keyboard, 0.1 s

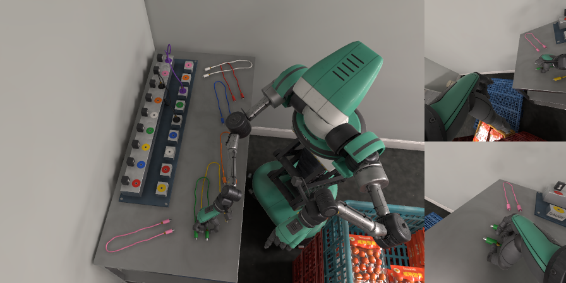R -52 1397 401, 1 88 -47, -100 0 -3, 11, tips 17 28 107, 18 66 108, 6 44 74, -10 40 66, -22 39 60. L 201 1096 302, 0 100 0, 86 0 51, 72, tips 15 12 123, 16 -105 124, 6 -43 74, -10 -40 66, -22 -39 60. Base. Camera 1412, -2 86 52, 100 2 0

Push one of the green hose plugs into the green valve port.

R> f3 w1 e1 L> x1
